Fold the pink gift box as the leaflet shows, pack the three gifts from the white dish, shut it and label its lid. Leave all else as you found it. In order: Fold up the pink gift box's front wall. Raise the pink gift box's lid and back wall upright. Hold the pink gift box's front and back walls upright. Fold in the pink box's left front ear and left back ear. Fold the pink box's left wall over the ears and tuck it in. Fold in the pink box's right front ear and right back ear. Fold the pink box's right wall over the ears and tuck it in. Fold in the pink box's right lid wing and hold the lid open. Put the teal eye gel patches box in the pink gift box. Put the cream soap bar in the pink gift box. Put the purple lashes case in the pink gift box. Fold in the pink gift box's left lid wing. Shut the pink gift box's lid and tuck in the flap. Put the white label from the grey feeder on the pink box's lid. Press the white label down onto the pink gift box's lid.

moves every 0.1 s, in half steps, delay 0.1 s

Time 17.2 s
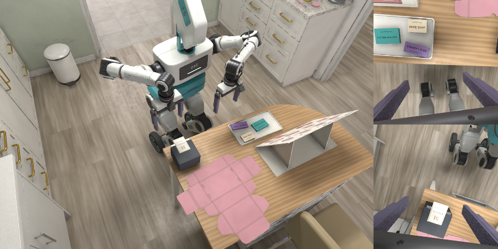C554 R480747434500600500580500560128e415693469 L553758470500600500420500440128e587703537

hold
R500496500 L500498500
R500490500e500488500 L500490500e500488500
R500478500e500476500 L500478500e500476500
R500468500e500468500 L500468500e500466500
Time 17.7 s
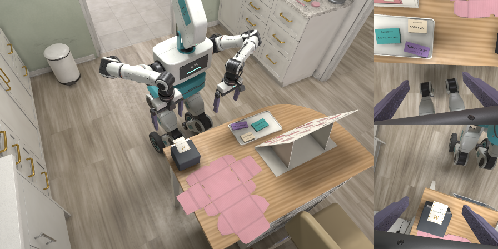C554 R480745434500600500580500560128e415692469 L553756470500600500420500440128e586702537

R500460500e500462500 L500460500e500462500
R500452500e502456502 L500450500e498458500
R500452500e502458502 L500452500e498458500
R500458500e500460500 L500458500e500460500
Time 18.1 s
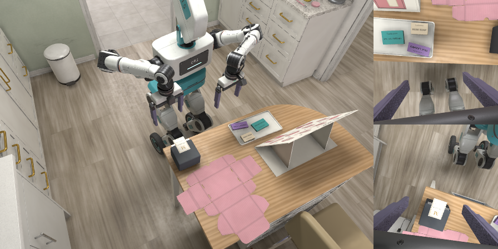C554 R480735434500600500580500560128e415684469 L553747470500600500420500440128e586693537

R500458500e500460500 L500458500e500460500
R500462500e500460500 L500462500e500460500
R500462500e500460500 L500462500e500460500
R500460500e500460500 L500460500e500460500
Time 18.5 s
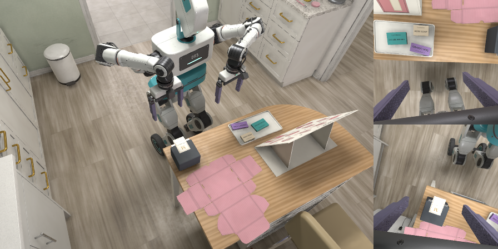C554 R480726434500600500580500560128e415675469 L553738470500600500420500440128e586684537

R500460500e500460500 L500460500e500460500
R500460500e500460500 L500460500e500460500
R500460500e500460500 L500460500e500460500
R500460500e500460500 L500460500e500460500
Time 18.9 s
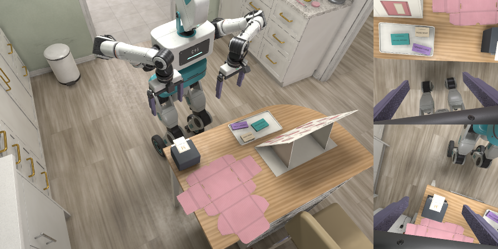C554 R480717434500600500580500560128e415666469 L553728470500600500420500440128e586675537

R500460500e500460500 L500460500e500460500
R500462500e500460500 L500462500e500460500
R500462500e500460500 L500462500e500460500
R500462500e500460500 L500462500e500460500
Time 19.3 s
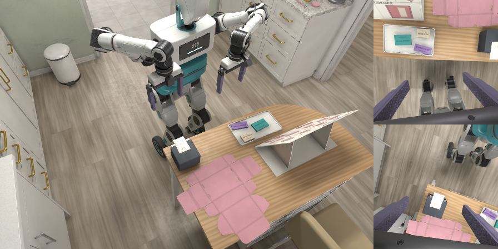C554 R480708434500600500580500560128e415657469 L553720470500600500420500440128e586666537

R500462500e500462498 L500460500e500462500
R500462500e500462498 L500462500e502462500
R500466500e498462498 L500466500e502462500
R500474500e496464499 L500474500e504464499
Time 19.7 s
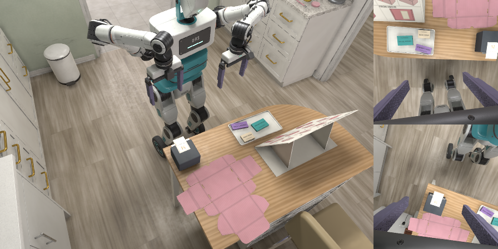C554 R480699434500600500580500560128e415648469 L553711470500600500420500440128e586657537

R500484500e498476498 L500484500e502478500
hold
hold
R500498500
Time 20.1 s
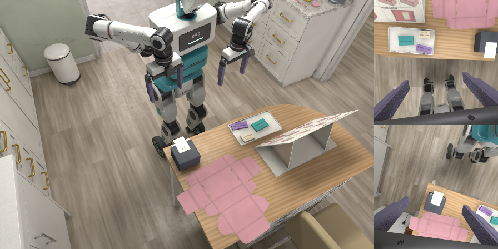C554 R480697434500600500580500560128e415643469 L553708470500600500420500440128e587652537

hold
hold
hold
B500500495
B500500487
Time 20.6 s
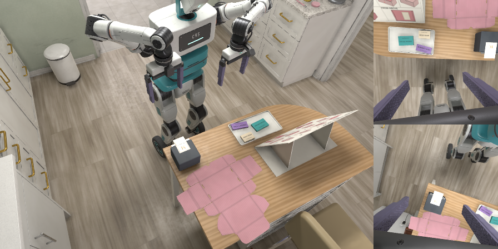C554 R480697434500600500580500560128e415643469 L553708470500600500420500440128e587652537

B500500478
R498500498 B500500470
L498500498 B500500462
R498500500 B500500454
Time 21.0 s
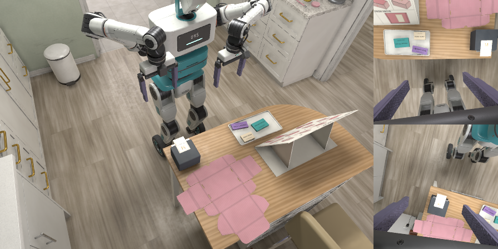C554 R472697435500600500584500555128e409643474 L548708467500600500416500445128e585652531

B500500448
L498498500 B500500442
R498498500 B500500436
B500500431
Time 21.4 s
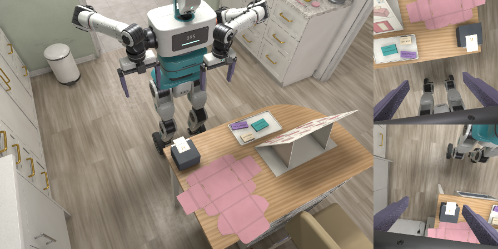C554 R452697439500600500591500541128e396643488 L532708459500600500409500459128e579652516

B500500427
B500500423
B500500421
B500500420
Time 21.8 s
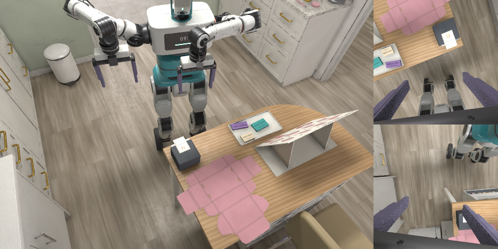C554 R425696451500600500598500519128e382643511 L508708452500600500402500481128e566652497

R500500502 B500500420
B500500420
B500500422
B500500424
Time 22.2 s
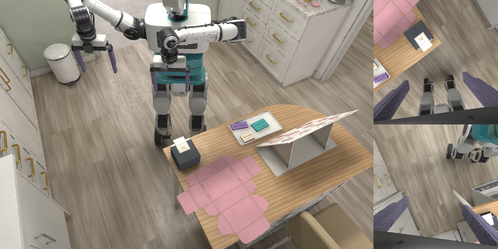C554 R400696470500600500600500494128e373643539 L480708451500600500400500506128e548652480

R500500500 L500500500 B500500427
B500500431
B500500436
B500500442
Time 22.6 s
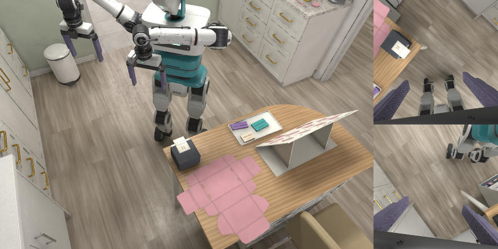C554 R382697493500600500596500472128e371644566 L456708456500600500404500528128e528652469

B500500449
B500500455
R502500498 B500500462
L502500500 B500500471
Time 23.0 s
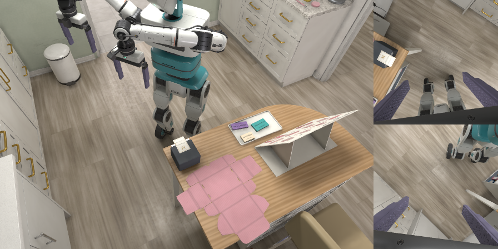C554 R373696512500600500590500457128e374644585 L439708463500600500410500543128e513652464

B500500479
L502500498 B500500487
R500500498 B501500495
B507500500
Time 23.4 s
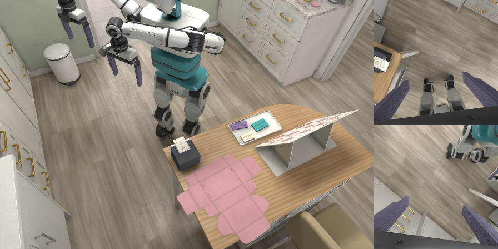C554 R370697520500600500587500450128e376643593 L432708467500600500413500550128e506652462

B518500502
R499500496 B530500502
R497502494 B541500503
B551500503
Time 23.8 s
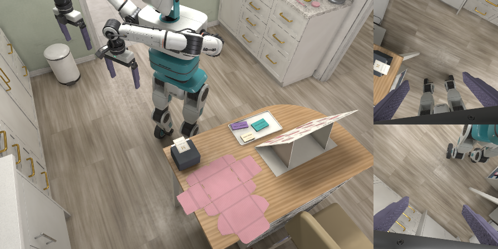C554 R366696513500600500587500451128e372643587 L429708460500600500413500549128e503652456

B557500503
B561500503
B563500504
B563501504
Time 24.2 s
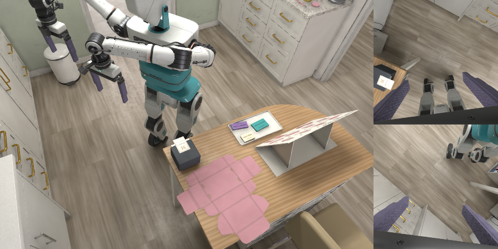C554 R354696490500600500587500451128e360643564 L418708438500600500413500548128e492652435

B560501503
B555500503
B548500503
B538500503
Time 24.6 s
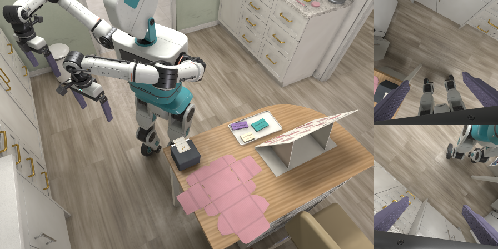C554 R342697465500600500588500452128e347643539 L406708413500600500412500547128e480652411

B528500502
B516500501
B506500502
B502500514
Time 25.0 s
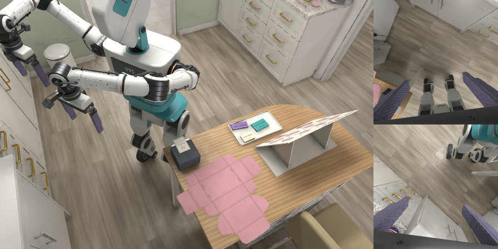C554 R336697452500600500588500453128e340643526 L400708401500600500412500547128e475652400

B504500532
R501500496 L503500495 B507500545
L503502493 B508500545
B506500535
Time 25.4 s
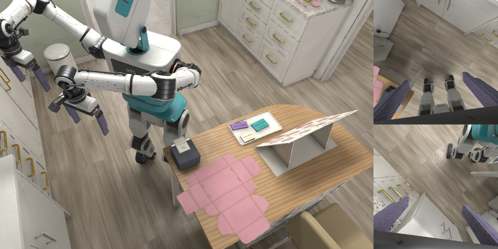C554 R339696441500600500592500461128e337643515 L408708396500600500408500539128e482652400

B503500517
L497498505
B500500500
B500500502
